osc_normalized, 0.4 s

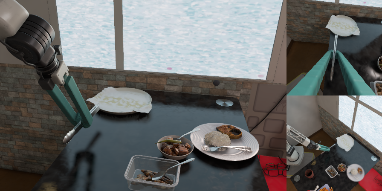R 685 46 835, 39 36 -85, 68 -74 0, 12. Camera 391 -792 1324, 52 75 -41, 83 -56 1

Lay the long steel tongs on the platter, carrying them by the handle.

[0.014, 0.008, 0.081, 0.000, 0.000, 0.000, 0.93]
